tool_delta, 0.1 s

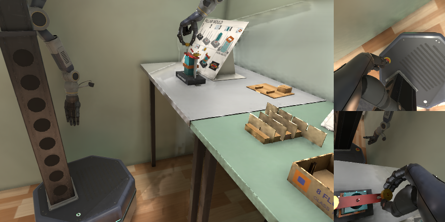R 100 139 1051, 0 100 0, -96 0 27, 21, tips 15 28 124, 24 63 125, 6 64 126, -10 42 59, -21 40 54. L -480 545 1007, 26 69 -68, 40 -72 -57, 96, tips 15 12 123, 21 -106 124, 4 -106 125, -13 -107 122, -28 -104 102. Base. Camera 1109, 1 43 90, 100 -1 0

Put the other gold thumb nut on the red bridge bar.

R500501501500500500485t500507498i499499499m500496499r500500500l500500499 L500500500 B500500500
